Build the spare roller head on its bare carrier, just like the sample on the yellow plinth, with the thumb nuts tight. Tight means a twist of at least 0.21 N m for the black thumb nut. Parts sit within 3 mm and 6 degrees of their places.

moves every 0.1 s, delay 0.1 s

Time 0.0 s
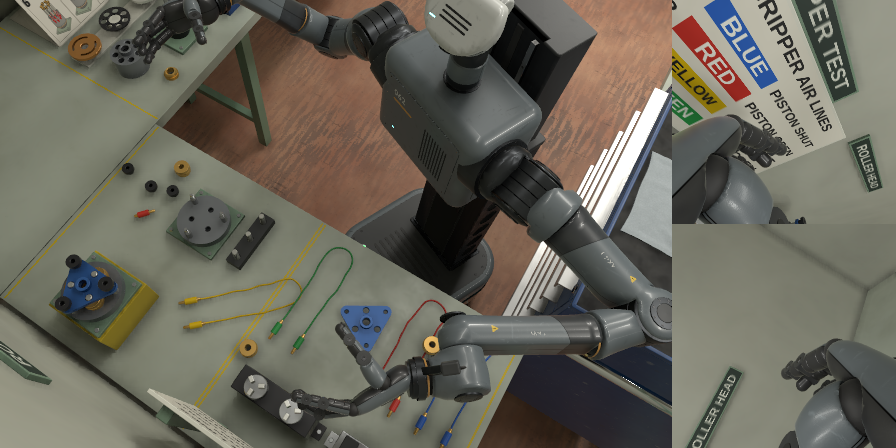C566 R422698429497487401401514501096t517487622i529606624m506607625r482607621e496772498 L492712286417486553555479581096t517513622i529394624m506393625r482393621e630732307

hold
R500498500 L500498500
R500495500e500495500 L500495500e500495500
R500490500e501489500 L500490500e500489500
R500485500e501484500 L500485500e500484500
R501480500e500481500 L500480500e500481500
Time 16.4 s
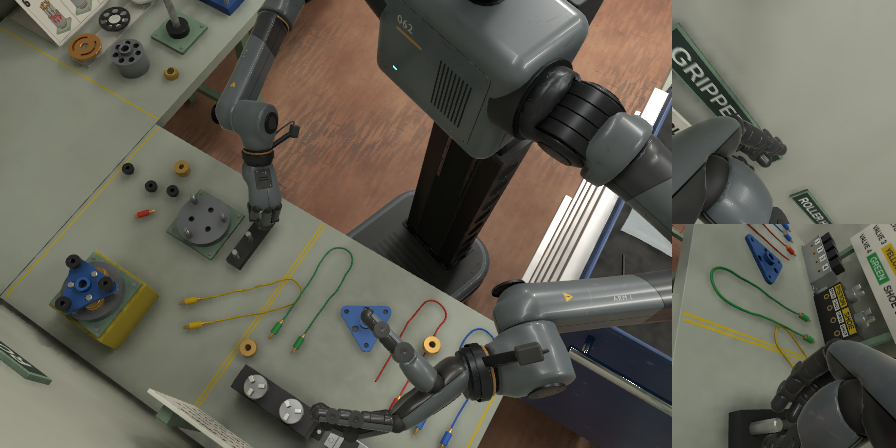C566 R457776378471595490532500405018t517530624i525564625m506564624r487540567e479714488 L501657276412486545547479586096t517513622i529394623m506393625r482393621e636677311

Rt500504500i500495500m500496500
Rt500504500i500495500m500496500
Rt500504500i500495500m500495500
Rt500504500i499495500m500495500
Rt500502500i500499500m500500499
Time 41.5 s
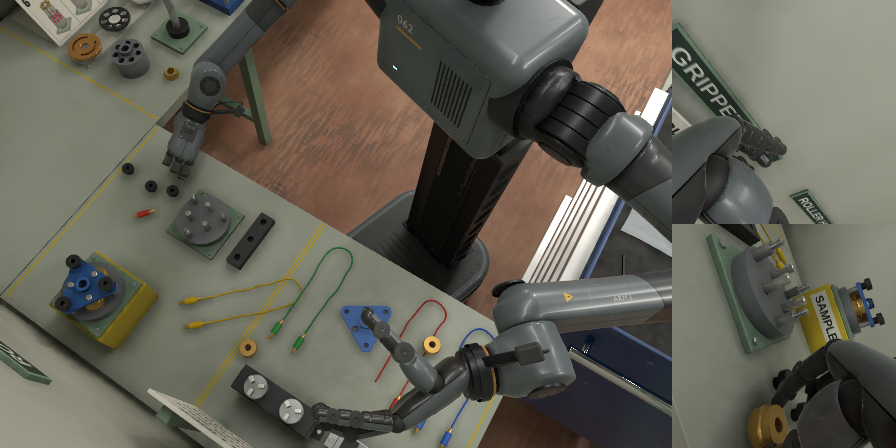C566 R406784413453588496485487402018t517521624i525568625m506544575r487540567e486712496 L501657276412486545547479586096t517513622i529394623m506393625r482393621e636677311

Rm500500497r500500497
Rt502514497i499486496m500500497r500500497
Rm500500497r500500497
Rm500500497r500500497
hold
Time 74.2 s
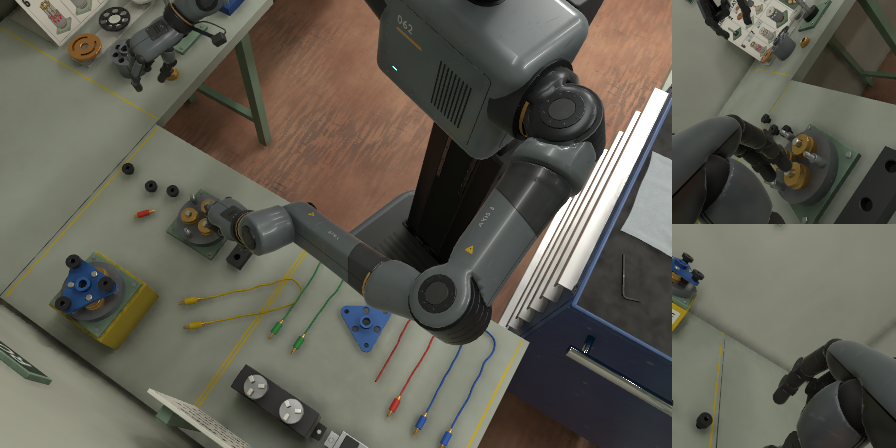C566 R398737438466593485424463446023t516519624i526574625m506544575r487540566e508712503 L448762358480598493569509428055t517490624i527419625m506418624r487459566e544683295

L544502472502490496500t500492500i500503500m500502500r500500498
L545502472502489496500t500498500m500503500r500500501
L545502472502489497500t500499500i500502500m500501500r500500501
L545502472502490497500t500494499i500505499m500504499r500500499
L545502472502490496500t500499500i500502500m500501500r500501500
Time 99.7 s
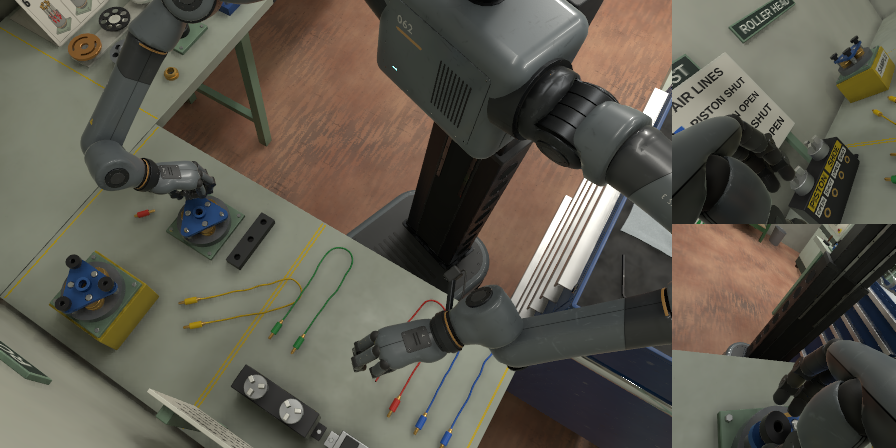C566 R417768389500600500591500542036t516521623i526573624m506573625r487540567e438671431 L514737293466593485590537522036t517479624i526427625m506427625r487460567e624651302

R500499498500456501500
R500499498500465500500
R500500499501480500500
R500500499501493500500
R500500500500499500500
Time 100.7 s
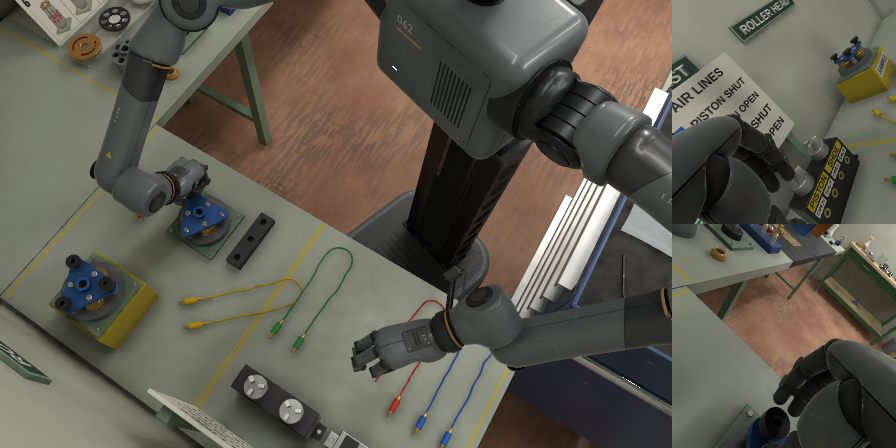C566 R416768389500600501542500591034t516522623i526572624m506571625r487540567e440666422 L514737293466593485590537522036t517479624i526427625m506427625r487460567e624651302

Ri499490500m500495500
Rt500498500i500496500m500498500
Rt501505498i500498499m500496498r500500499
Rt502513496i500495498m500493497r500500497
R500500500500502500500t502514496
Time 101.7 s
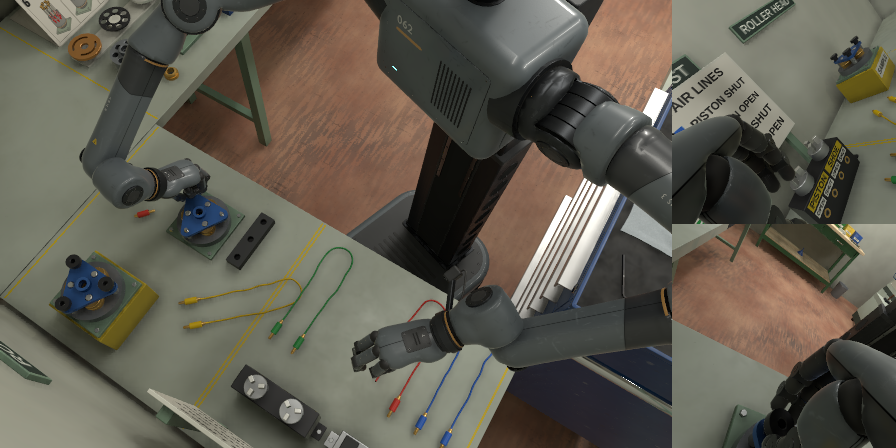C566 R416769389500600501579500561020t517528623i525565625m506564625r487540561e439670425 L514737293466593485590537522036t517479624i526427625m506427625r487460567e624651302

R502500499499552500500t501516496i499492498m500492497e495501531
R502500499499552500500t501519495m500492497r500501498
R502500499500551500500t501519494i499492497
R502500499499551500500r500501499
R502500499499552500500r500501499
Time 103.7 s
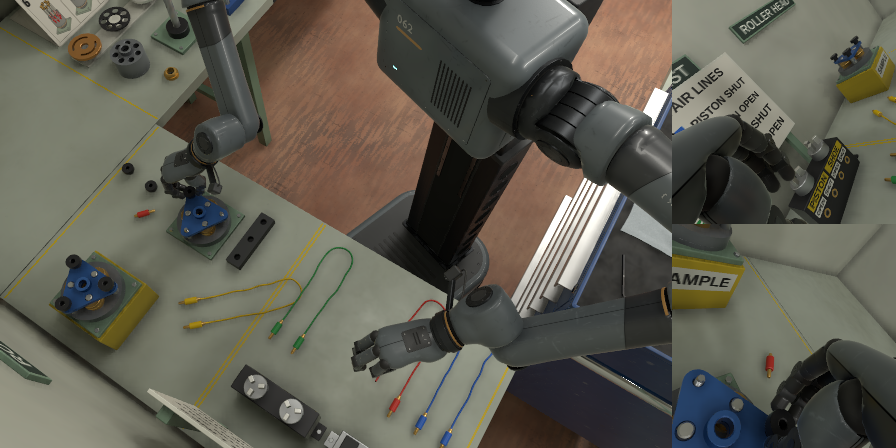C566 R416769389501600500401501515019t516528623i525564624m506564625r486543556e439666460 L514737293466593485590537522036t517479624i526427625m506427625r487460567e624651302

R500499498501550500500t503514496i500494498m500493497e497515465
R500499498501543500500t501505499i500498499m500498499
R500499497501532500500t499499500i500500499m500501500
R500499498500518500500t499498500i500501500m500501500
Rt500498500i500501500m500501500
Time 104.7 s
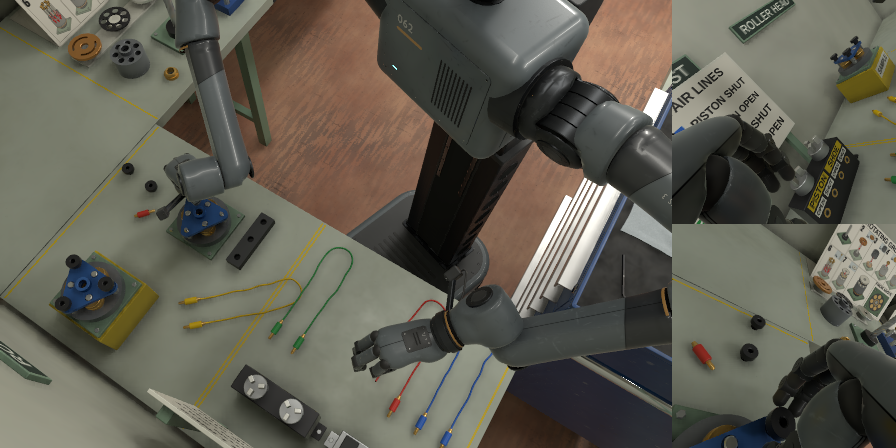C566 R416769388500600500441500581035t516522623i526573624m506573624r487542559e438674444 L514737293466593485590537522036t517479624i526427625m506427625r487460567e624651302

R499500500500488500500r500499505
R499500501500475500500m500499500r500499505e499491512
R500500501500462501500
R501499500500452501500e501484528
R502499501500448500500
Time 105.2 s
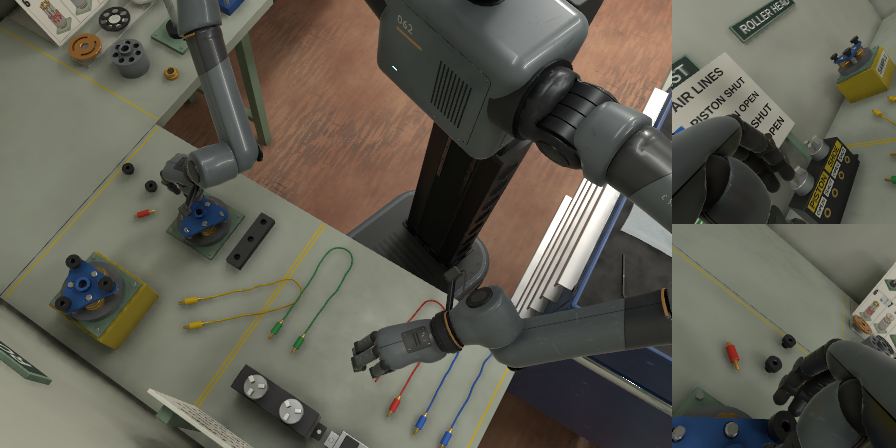C566 R416769388500600501412499547035t517521623i526573624m506573624r487540566e438671449 L514738293466593485590537522036t517479624i526427625m506427625r487460567e624651302

R501500501499448500500e505482534
R501500501499448500500
R501499500500447500500
R501500501500447500500e509486527
R501500501499448499500
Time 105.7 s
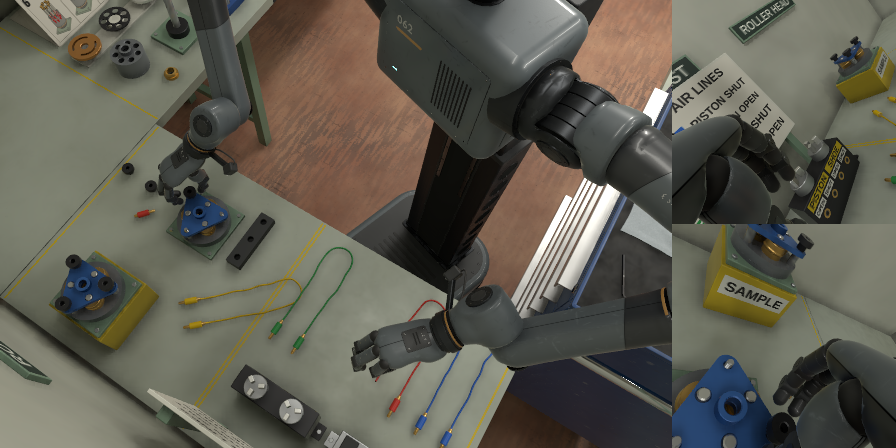C566 R417769388499600501417500444035t517521623i526573624m506573624r487541567e442661469 L514737293466593485590537522036t517479624i526427625m506427625r487460567e624651302

R501499501499448499500
R500500501500447499500
R499500501500447500500
R499499501499448499500
R499500501500448499500
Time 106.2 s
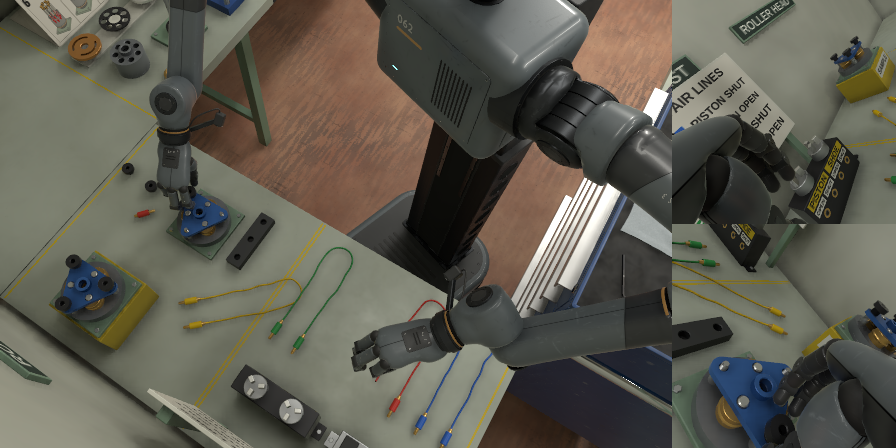C566 R417769389499600501492501400035t517521623i526573624m506573624r487541567e443661472 L514737293466593485590537522036t517479624i526427625m506427625r487460567e624651302

R499500500500448499500
R499499499500448499500
R499500499500448500500
R499500499501448500500
R499499499501448500500
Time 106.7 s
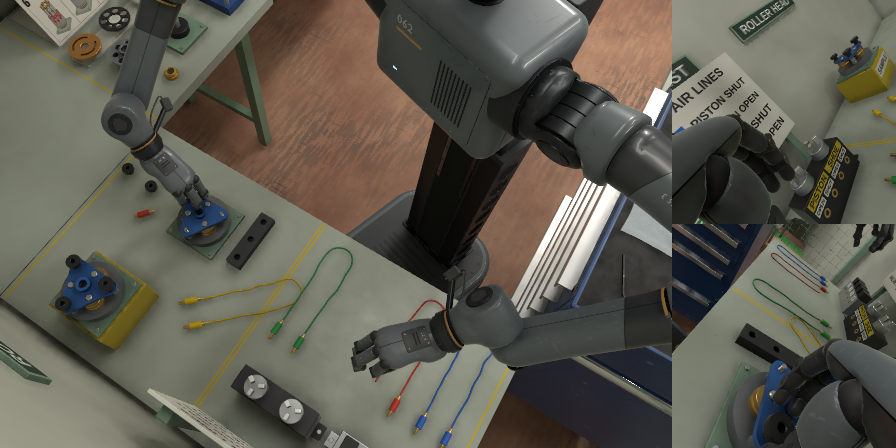C566 R417769389499600500585501447035t517521623i526573624m506573624r487541567e438669453 L514737293466593485590537522036t517479624i526427625m506427625r487460567e624651302

R499499499501448500500
R500500499501447500500
R500500499501447500500
R499499499501448500500
R499499499501448500500e505491466
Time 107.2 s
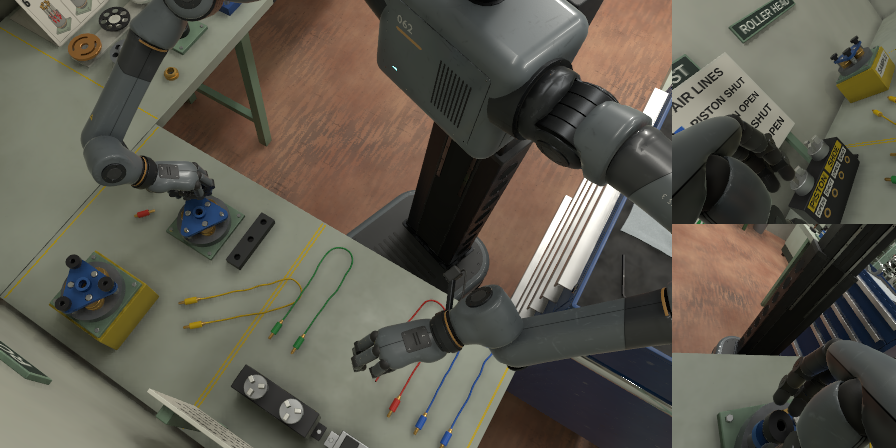C566 R417769389500600499595500533035t517521623i526573624m506573624r487541567e438673434 L514737293466593485590537522036t517479624i526427625m506427625r487460567e624651302

R499500499501449501500t500501500m500498500
R499500499501455501500t500507500i499494500m500492500
R499500500501465500500t500511500i499490500m500489500
R500499499500480500500i499490500m500495500
R500500500500493500500t500497500i500496500
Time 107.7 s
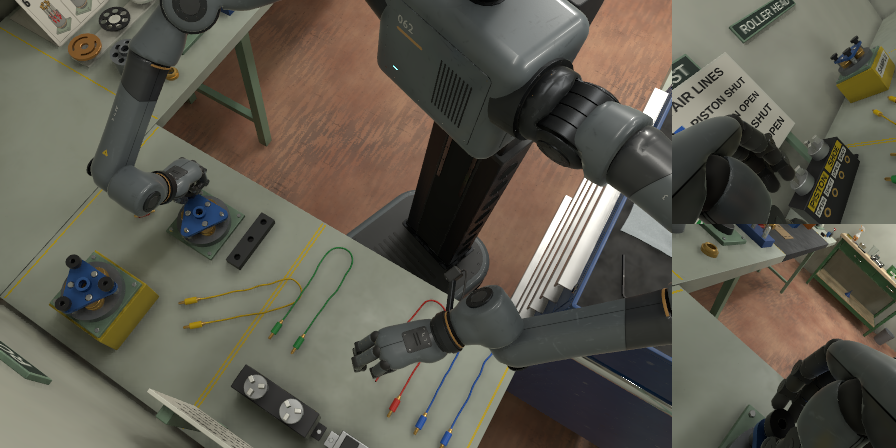C566 R416769389500600500541500591022t517527624i525565625m506565625r487541567e440666422 L514737293466593485590537522036t517479624i526427625m506427625r487460567e624651302

Rt500504499i500499500m500497499
Rt501511497i500497499m500494498r500500497
Rt501515496i500496498m500493497
R500500500500501500500t501515496i500494498m500492497r500500497
R501500500500512500500r500500497
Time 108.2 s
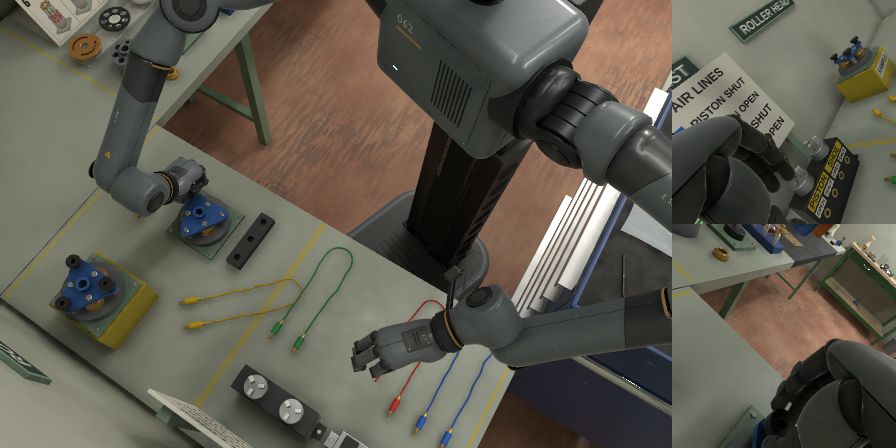C566 R416769389500600500540500591020t517528623i525565624m506564624r487541564e440666422 L514737293466593485590537522036t517479624i526427625m506427625r487460567e624651302

R501499500500526500500r500500497
R501500500500538500500i499493498r500500497
R502500499500547500500
R502500499500551500500t501515496m500492497r500501497
R502500499499552500500t501517495i499492498m500491497
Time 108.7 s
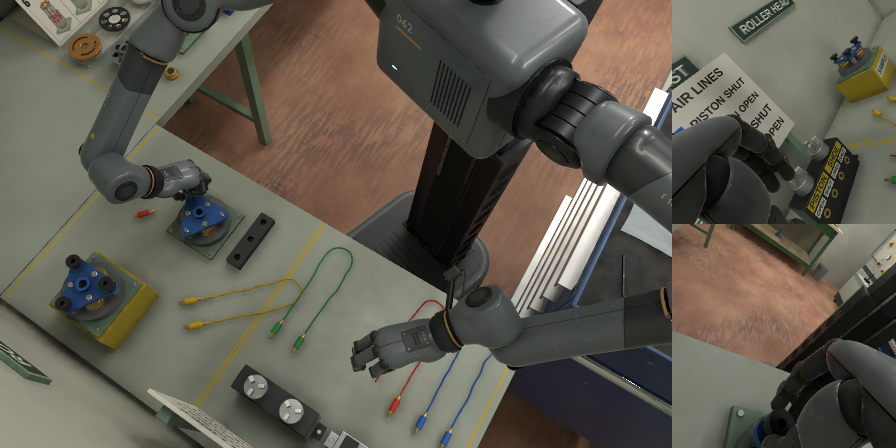C566 R416769389500600501587500549020t517528623i525565624m506563624r487541560e439672427 L514737293466593485590537522036t517479624i526427625m506427625r487460567e624651302

R502499499499552500500t502519495r500501498e495498536
R502499499499552500500r500501498
R502500499499552500500
R502500499499552500500
R502499499499552500500
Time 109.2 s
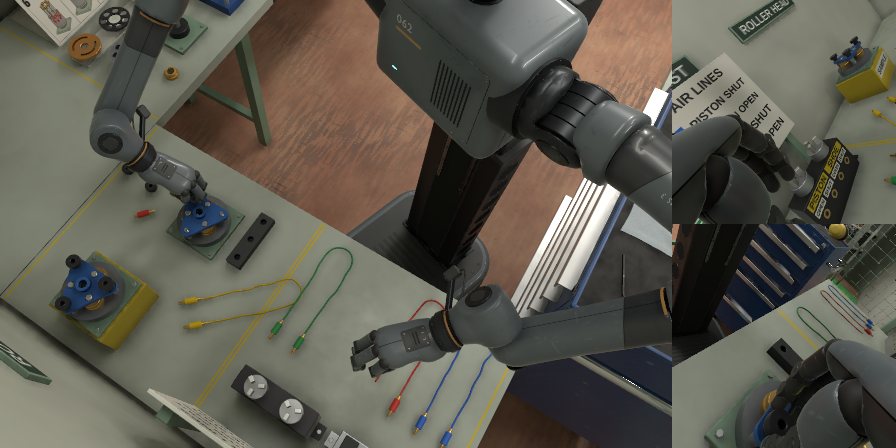C566 R416769389499600501589501454019t517527624i525564624m506562624r486542556e438671447 L514737293466593485590537522036t517479624i526427625m506427625r487460567e624651302

R502500498499552500500
R502500498499551500500t501520494e509486537
R502499498499551500500
R501500498499552500500
R501500498499552500500
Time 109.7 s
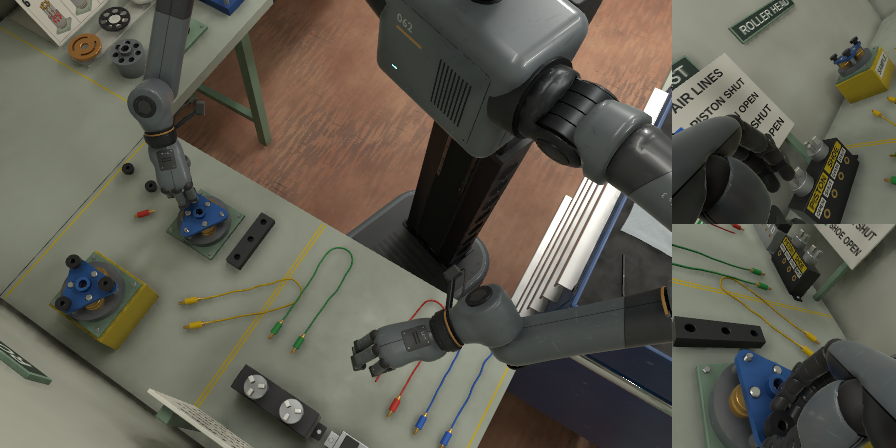C566 R417769389500600501510501400019t516527624i525563624m506563625r486542556e442664469 L514737293466593485590537522036t517479624i526427625m506427625r487460567e624651302

R501499497500552501500
R501499497500552501500
R501500497500551501500
R501500498500551501500
R500500498500551500500
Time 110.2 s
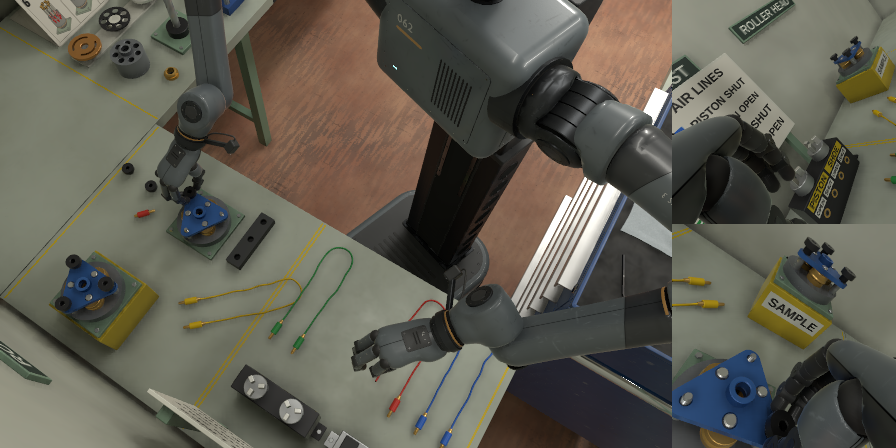C566 R416769389500600500422500438019t515527623i525563624m506563625r486542556e442659470 L514737293466593485590537522036t517479624i526427625m506427625r487460567e624651302

R500500498501551500500e490512470
R500500497501552501500
R500500498501552501500e492514462
R499500498501552500500t504520494m500490496
R499500498501551500500t503516496i500494498m500492497
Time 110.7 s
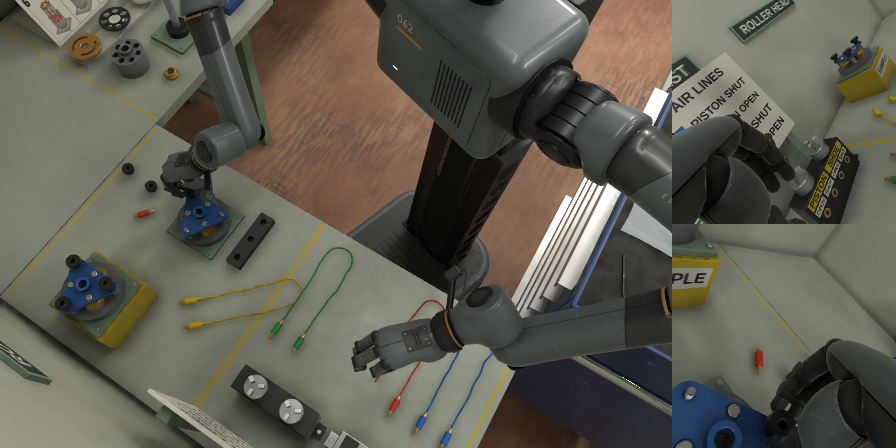C566 R416769389500600499405500531019t515528623i525564624m506564625r486542556e438666456 L514737293466593485590537522036t517479624i526427625m506427625r487460567e624651302

R499499498501544500500t501506499i500498500m500497499
R499500498501534500500t499500500i500501500m500501500e500508477
R499500498501519500500t499499500i500501500m500501500
R499500498500506500500t500498500i500502500m500501500
R500500499500501500500t501498500i500502500m500502500
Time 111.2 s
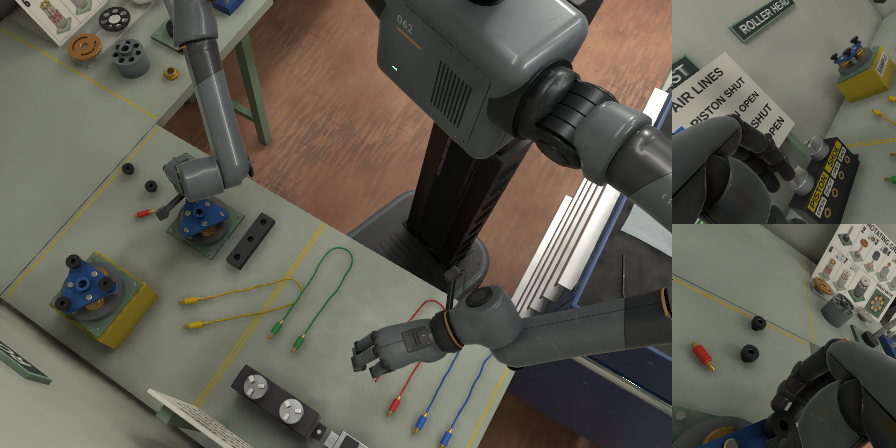C566 R416769389500600500441500581024t515526624i525566625m506566625r486542556e438672443 L514737293466593485590537522036t517479624i526427625m506427625r487460567e624651302

R500500499t501495500i500505500m500505500r500500501
Ri501506500m500508499r500499505
Rt501497500m500505499r500497506
Rr500498507
R500499500500494500500r500499505
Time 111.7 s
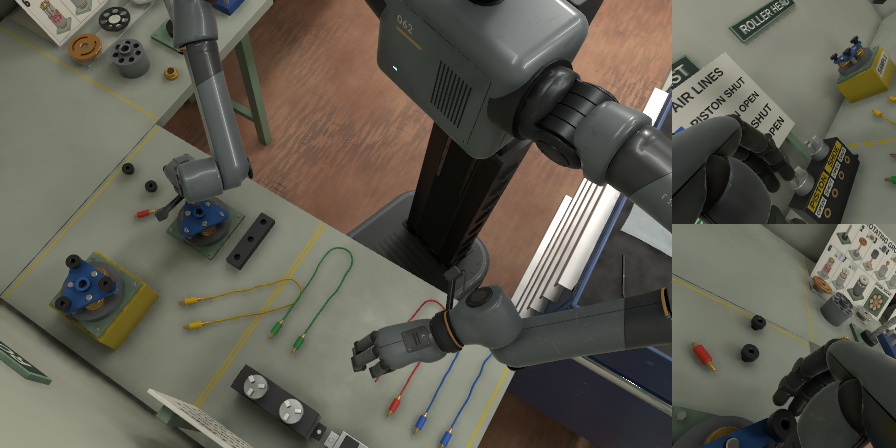C566 R416769388500600501441499581035t516521624i526572625m506573624r487540563e438673443 L514737293466593485590537522036t517479624i526427625m506427625r487460567e624651302

R501499500500481500500m500499500r500500504
R501499501500468500500
R501499501499457500500
R501500501499450500500e502484531
R502500500500448501500
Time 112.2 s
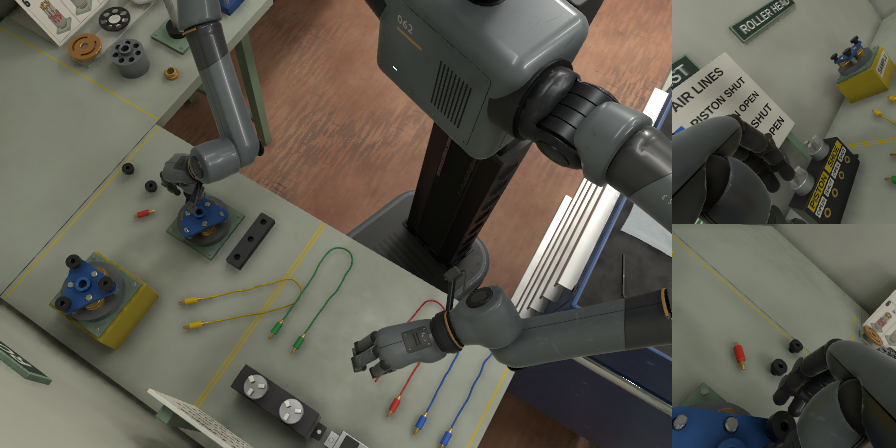C566 R416769388500600501404500530035t516521624i526573625m506572624r487540566e438667454 L514737293466593485590537522036t517479624i526427625m506427625r487460567e624651302

R502499500500447501500
R501500501500447500500e508483533
R501500501499447499500
R501500500499447499500
R500500501499448500500
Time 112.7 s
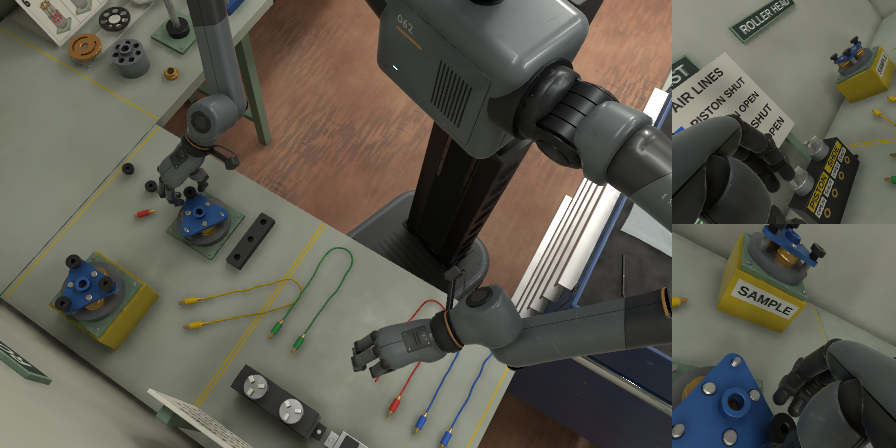C566 R417769388500600501423500436035t516521624i526573625m506572624r487540566e442660469 L514737293466593485590537522036t517479624i526427625m506427625r487460567e624651302

R500500501499448500500
R500500501500447499500
R499500502500447499500
R499499501500448499500
R499500500500448499500
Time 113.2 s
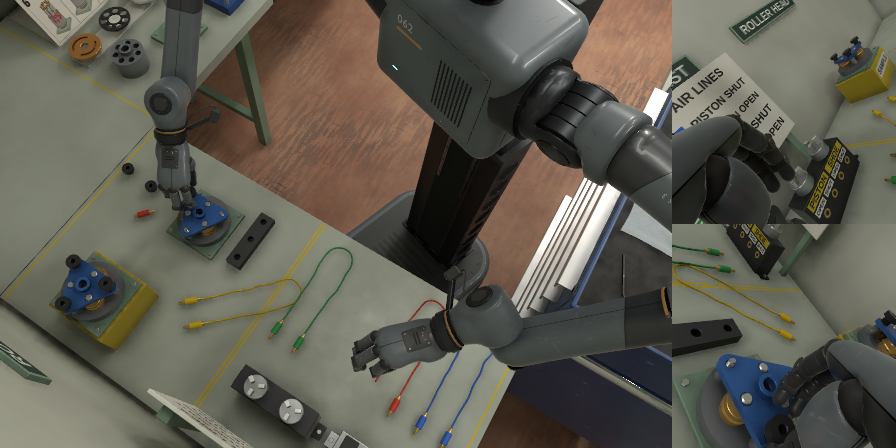C566 R417769389499600501511501401035t516521624i526573625m506572624r487540566e442663470 L514737293466593485590537522036t517479624i526427625m506427625r487460567e624651302

R499499499500448500500
R499500500500448500500
R499500500500447499500
R499499499501447499500
R499499499501448500500
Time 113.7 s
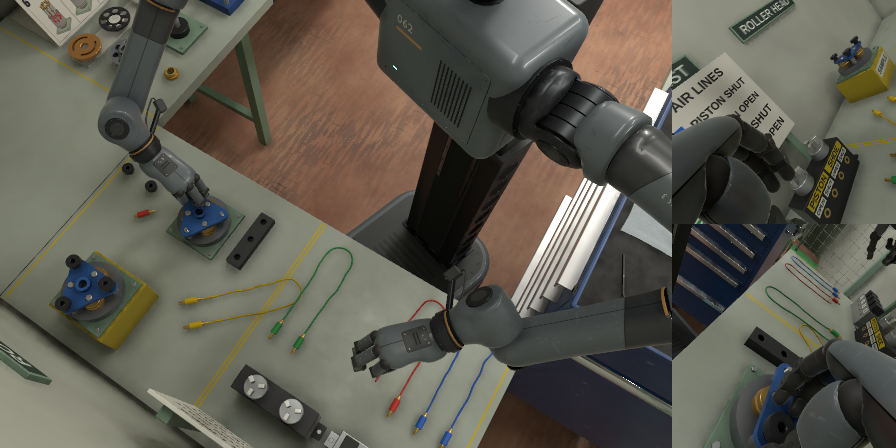C566 R417769389500600500590500456035t516521624i526573625m506572624r487540566e438671450 L514737293466593485590537522036t517479624i526427625m506427625r487460567e624651302

R499499499501448500500
R500500499501448500500
R500500499501448500500
R499499498501447501500
R499500499501447501500
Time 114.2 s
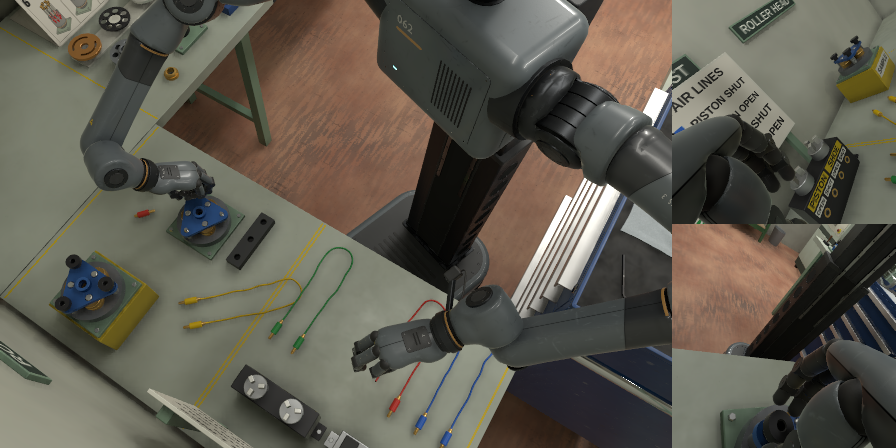C566 R416769389500600500591500541035t516521624i526573625m506572624r487540566e438673433 L514737293466593485590537522036t517479624i526427625m506427625r487460567e624651302

R499500499501452500500t500505500i500495500m500496500e504485476
R499499499501460500500t500511500i499490500m500490500
R499499500500472500500t501503500i500499500m500499500
R500500500500487500500t501509498i500497499m500497499r500501498
Rt501515496i500494498m500495498r500500497
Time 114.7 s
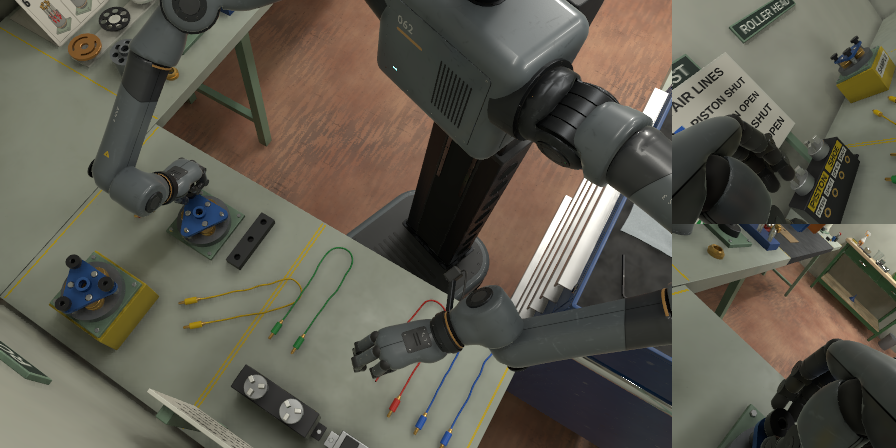C566 R416769389500600500541500591024t517527624i525568624m506567624r487540566e440667422 L514737293466593485590537522036t517479624i526427625m506427625r487460567e624651302

Rt502519494i499491498m500492497r500500497
Rr500500497
Rt502518494i499492498m500492497r500500497
R501499501500506500500r500500497
R501499501500518500500t502518495r500500497
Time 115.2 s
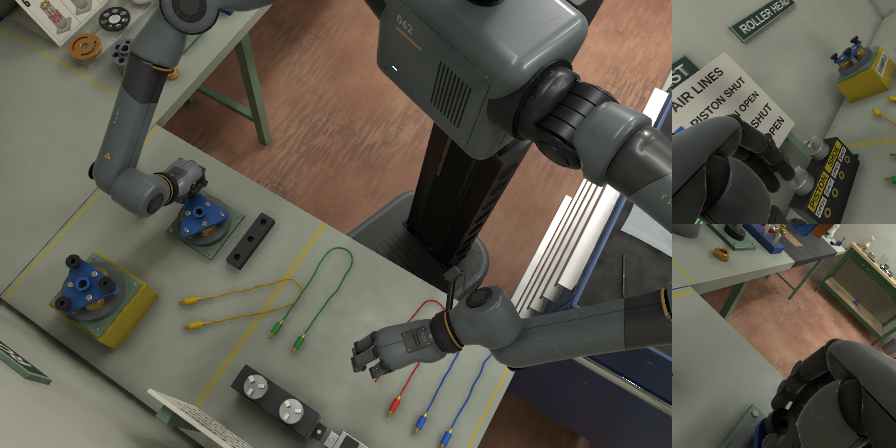C566 R416769389500600501543499590020t517529623i525566624m506566624r487540561e440667422 L514738293466593485590537522036t517479624i526427625m506427625r487460567e624651302

R502500501500532500500
R502500501500544500500r500501498
R503500500499551500500
R503500499499553500500
R503500499499553499500m500493498r500501498
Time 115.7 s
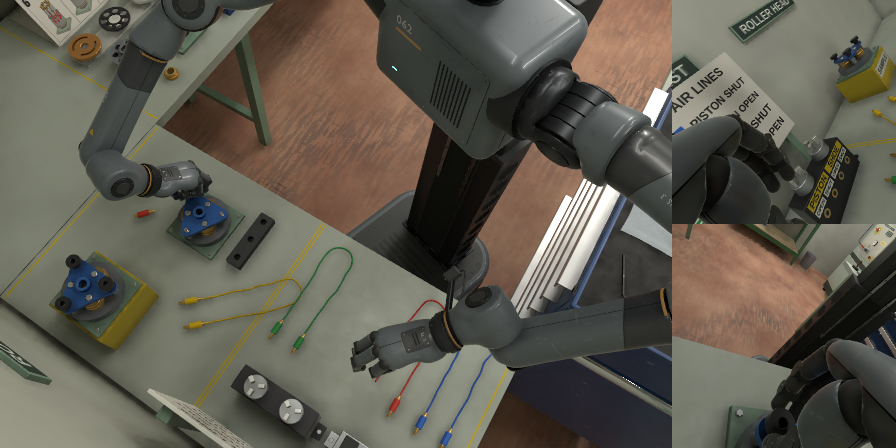C566 R416769389499600501591501541020t517529623i525565624m506565623r487541558e439673429 L514738293466593485590537522036t517479624i526427625m506427625r487460567e624651302

R503500499499553499500
R503500499500553500500e498494543
R503499498499554500500
R503499498499554499500
R502499498499553499500e506487543
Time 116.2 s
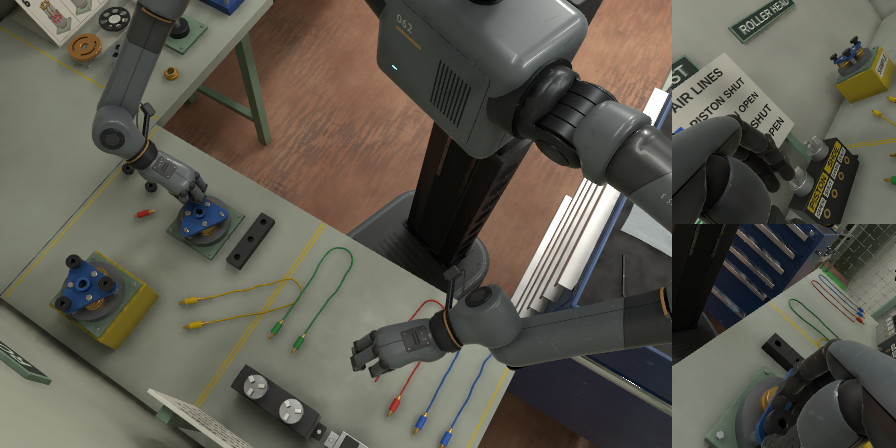C566 R416769389499600501578502438020t517528624i525565624m506564624r487542556e438670455 L514737293466593485590537522036t517479624i526427625m506427625r487460567e624651302

R502499497499553500500
R502499497499553500500
R502499497498553500500
R501499497498553500500
R501499497499553500500
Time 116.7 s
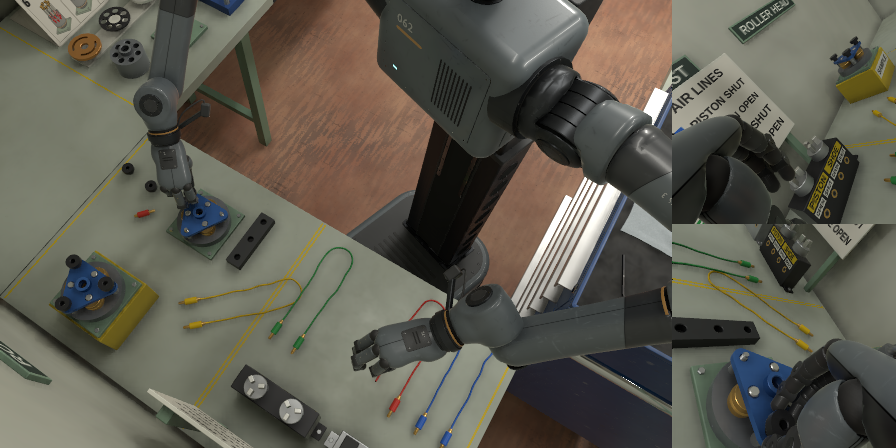C566 R417770389500600501492501400020t516528624i525564624m506565624r487542556e443663472 L514737293466593485590537522036t517479624i526427625m506427625r487460567e624651302

R500499496499554500500
R500499496499554500500
R499499497499553500500
R499499498500553500500
R499500499501553500500t504520494i500495499r500501500
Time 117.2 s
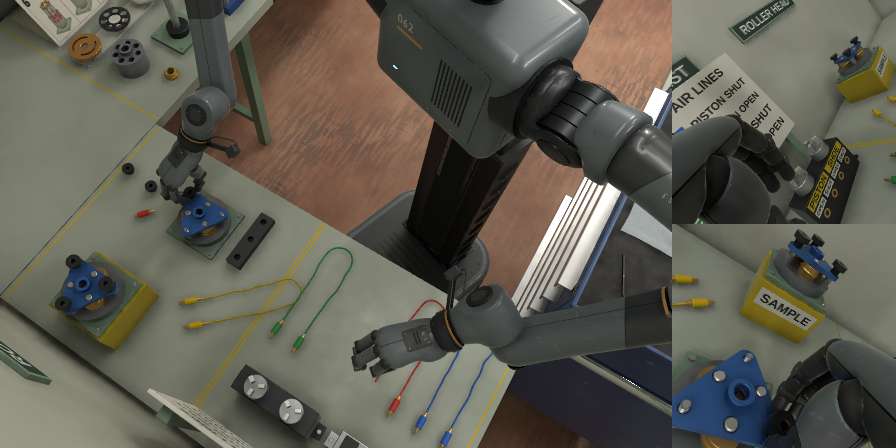C566 R417769389500600500417500444020t516528623i525564624m506565624r487542556e442659469 L514737293466593485590537522036t517479624i526427625m506427625r487460567e624651302

R499500499501553500500
R499499499500553500500e492514465
R499500500500554501500
R498500500501554501500 L499500500
R499499500501549500500t501510497i500496499m500496498e498513467
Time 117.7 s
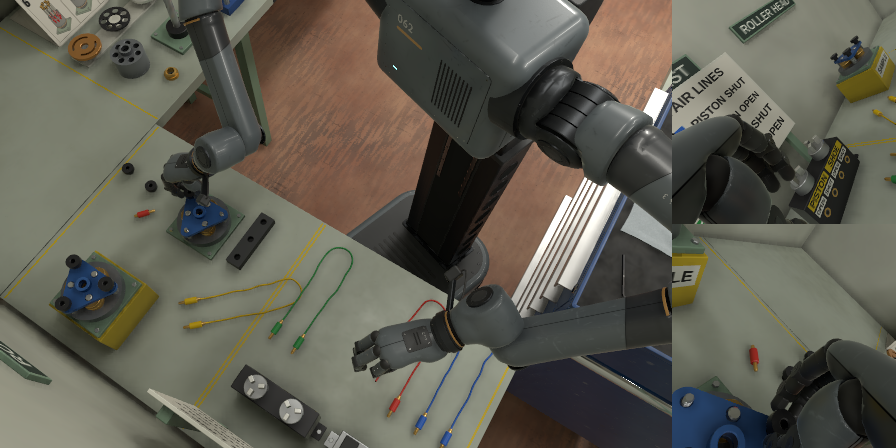C566 R416769388500600499408500539020t517529623i525565624m506566624r486543556e438666453 L514737293466593485590537522036t517479624i526427625m506427625r487460567e625651302

R499499500501541499500t500501500i500499500m500499500
R499499500501529500500t500499500i500501500m500501500
R500499500500514500500t500499500i500502500m500501500
Rt500498500i500502500m500502500
Rt500498500i500503500m500502500
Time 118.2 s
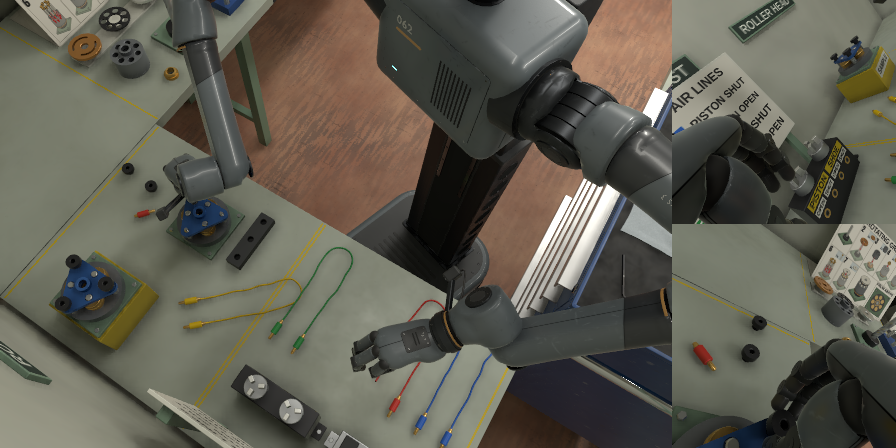C566 R416769389500600500441500581024t517527624i525567625m506568625r486543556e437672443 L514737293466593485590537522036t517479624i526427625m506427625r487460567e624651302

Rt500494500i500505500m500505500r500499503
R500500499m500503500r500499505 L501500499
Ri500503500m500502500r500499505
R500500500500499500500r500499505 L500500500
R500500501500489500500r500499505
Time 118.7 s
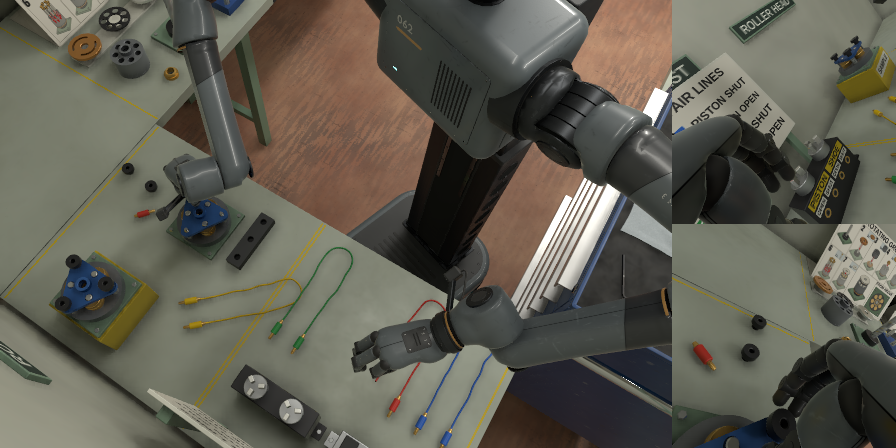C566 R416769388500600500441500581034t517521624i526572625m506572625r487542561e437672443 L514737293466593485590537522036t517479624i526427625m506427625r487460567e624651302

R501500501500476500500r500499504
R501500501500463500500
R501499501500454501500e501485527
R501499501500449501500r500500501
R501500500500448500500e505483534
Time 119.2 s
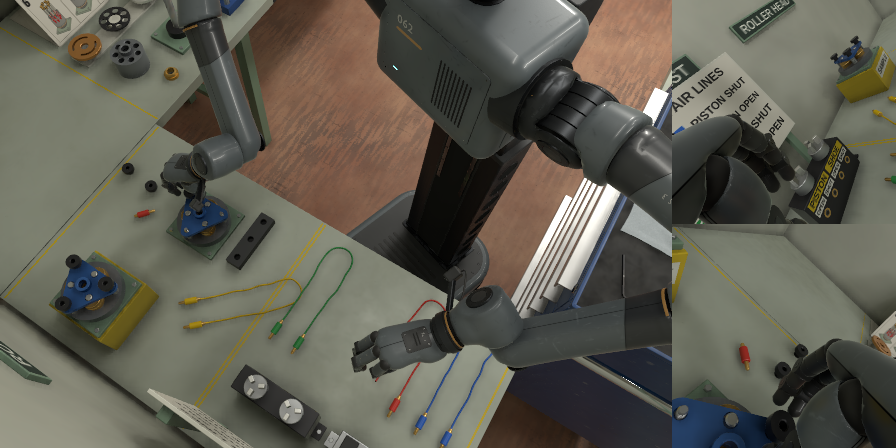C566 R416769388499600501402499522035t517521624i526572625m506572625r487540566e438666454 L514737293466593485590537522036t517479624i526427625m506427625r487460567e625651302

R501501500500447500500
R501500500499447500500e509486532
R501500501499447499500
R500499500499448499500
R501500501500448500500
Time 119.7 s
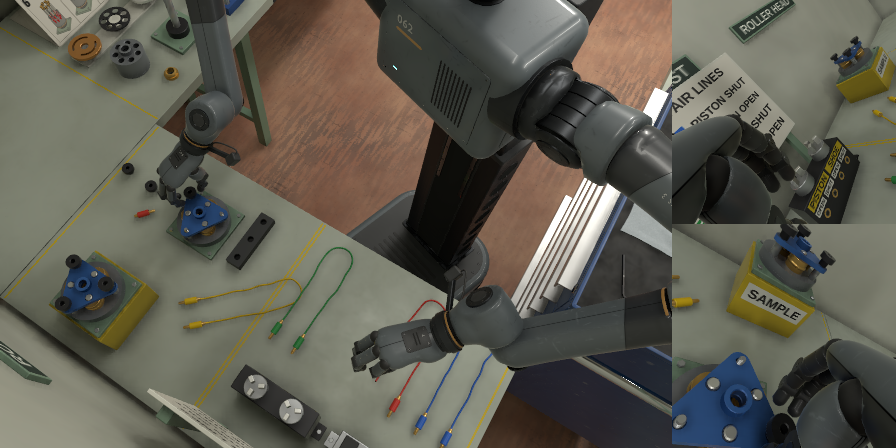C566 R417769388499600501422500437035t517521624i526572625m506572625r487540567e441660467 L514737293466593485590537522036t517479624i526427625m506427625r487460567e624651302

R500500501500447500500
R499500501500447499500
R499500502500448499500
R499500501500448499500
R499500500500448499500
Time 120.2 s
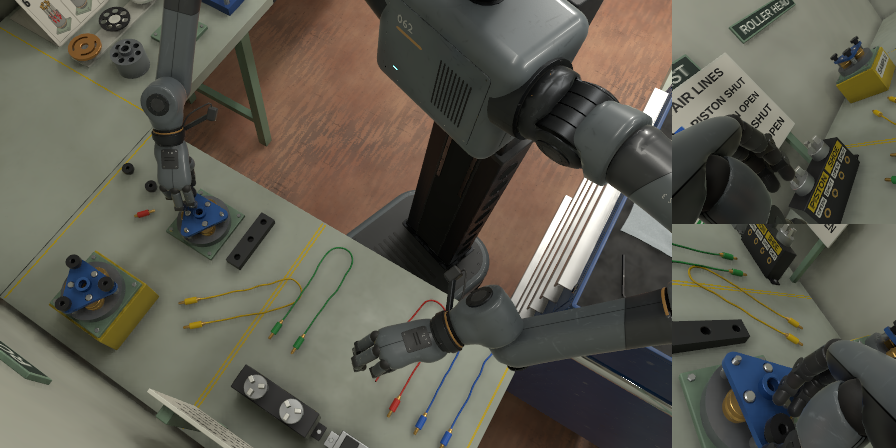C566 R417769389499600501510501400035t517521624i526572625m506572625r487540567e443663471 L514737293466593485590537522036t517479624i526427625m506427625r487460567e624651302

R499499499500448499500
R499499499500448499500
R499499499501448499500
R499500499501448500500
R499500499501448500500
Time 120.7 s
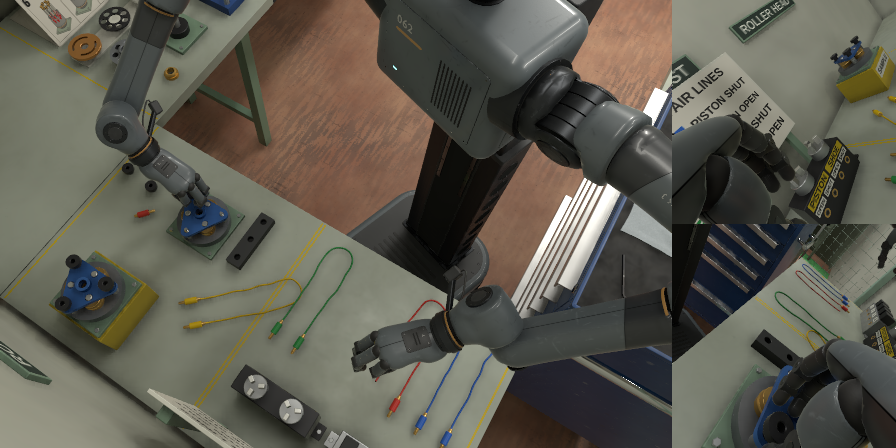C566 R417769389499600500593501462035t517521624i526572625m506572625r487540567e438672449 L514737293466593485590537522036t517479624i526427625m506427625r487460567e624651302

R500500499501447500500
R500499499501447500500
R499499499501448500500
R499499499501448500500
R499500499501448500500t500502500i500499500m500498500
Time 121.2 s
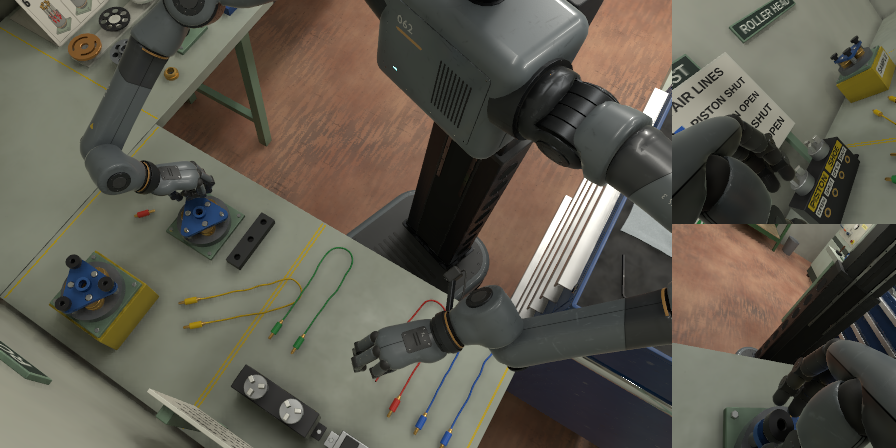C566 R416769389500600500587500548035t517521624i526572625m506572625r487540567e439674432 L514737293466593485590537522036t517479624i526427625m506427625r487460567e624651302

R499500499501455501500t500508500i499493500m500493500
R499499500500464501500t500506500i499494500m500494500e501483487
R500499500500478500500t501507499i500497499m500497499r500500499
Rt500499500i500497500m500497500r500499500
R501500500501499500500i500496500m500495500
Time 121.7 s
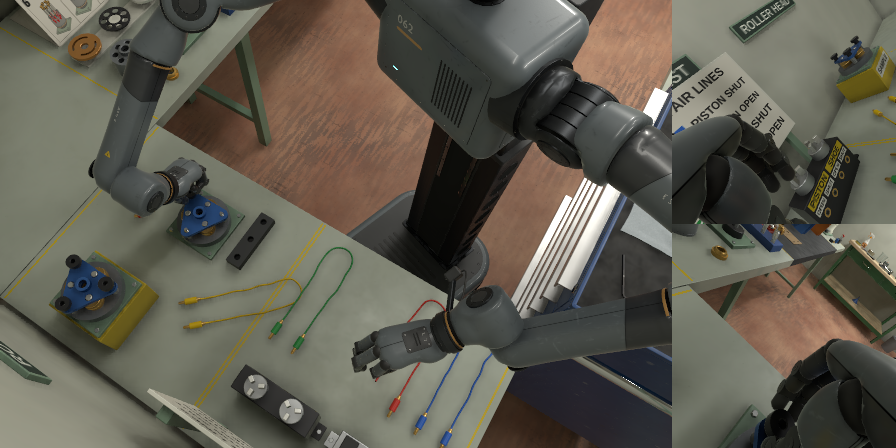C566 R416769389500600500540500591023t517527624i525566624m506566624r487540566e440667423 L514737293466593485590537522036t517479624i526427625m506427625r487460567e624651302

R500500500
Rt500505499i500499499m500499499r500501500
Rt501514497i500497499m500497498r500501498
R500500499500511500500t502520495i499493498m500493497r500500497
R501500500500524500500t502519495i499492498m500492497r500500497
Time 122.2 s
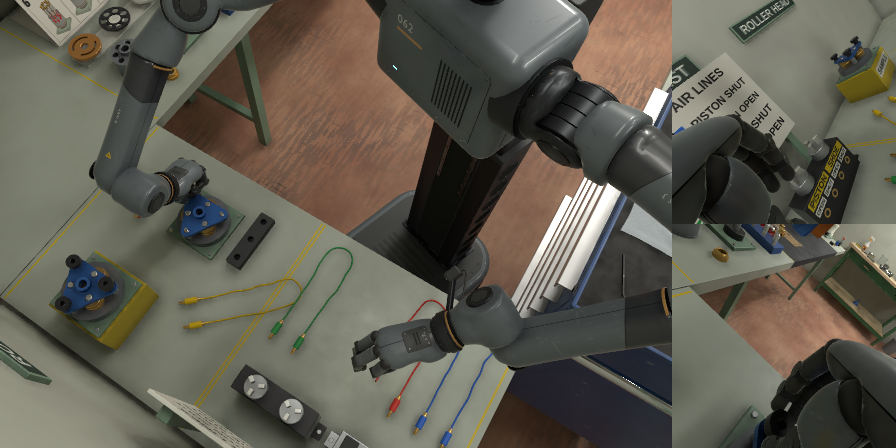C566 R416769389500600501542499591020t517528623i525565624m506565624r487541566e440667423 L514737293466593485590537522036t517479624i526427625m506427625r487460567e624651302

R501500500499537500500t502519494i499490497m500490496r500500497
R502500500499547500500t501514496i499492498m500492497r500500497
R502500500500551500500t501513496r500500497
R502500499500552500500t501516495i499491497r500500497
R502500499499552500500t502519494m500492497r500500497
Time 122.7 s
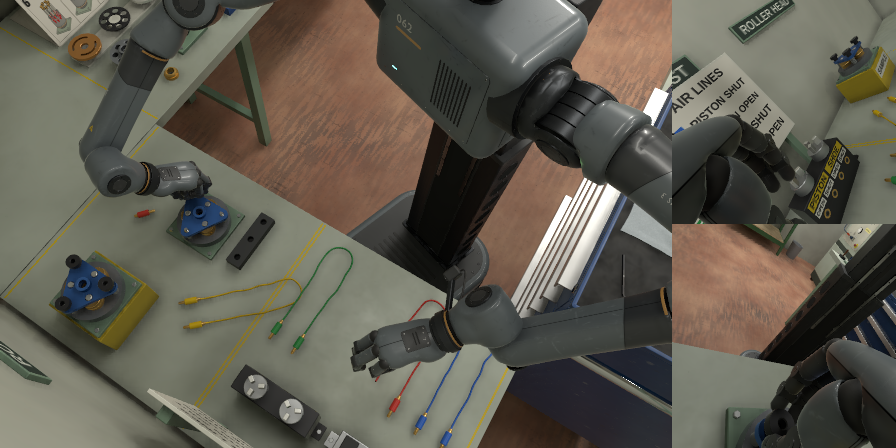C566 R416769389500600501595500533019t517528623i525564624m506563624r487540561e439674430 L514737293466593485590537522036t517479624i526427625m506427625r487460567e624651302

R502500499499552500500t502520494i499491497m500492497
R502500498499552500500r500501498e499493544
R502500498499552500500
R502500498499552500500
R502500498499552500500i499492498r500501499
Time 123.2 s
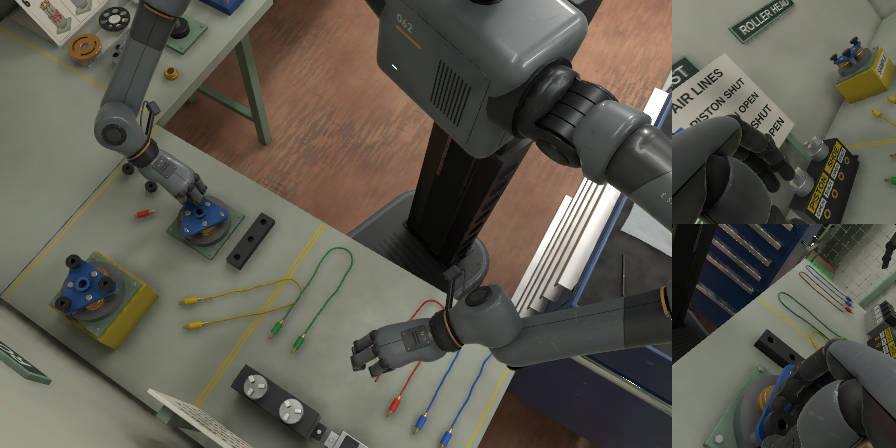C566 R416770389500600501572501431019t517528623i525563624m506563624r487541557e439671458 L514737293466593485590537522036t517479624i526427625m506427625r487460567e624651302

R502500498499551500500
R501500498499551500500e509485531
R501500498499552500500
R501500498499552501500
R501500497500551501500
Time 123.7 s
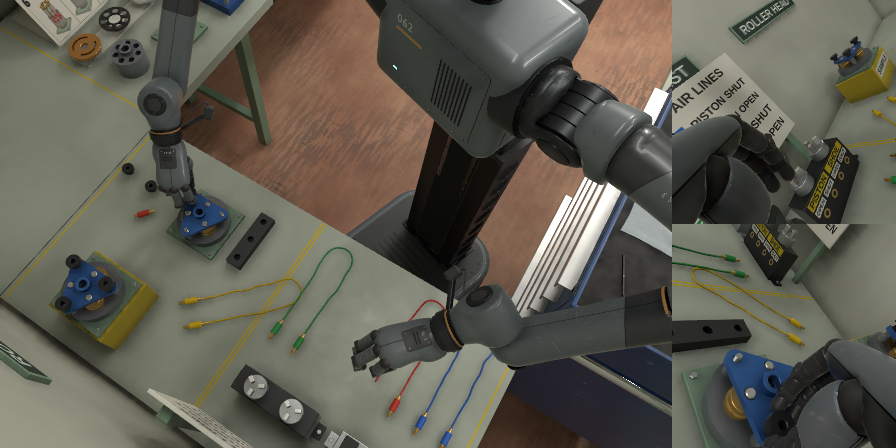C566 R417770389500600501482501402019t516528623i525563624m506563624r487542557e443663473 L514737293466593485590537522036t517479624i526427625m506427625r487460567e624651302

R501500497500552500500
R501500497500552501500
R501500498500551501500t505520494r500501500
R500500498501551501500
R500500498501552500500e491511470
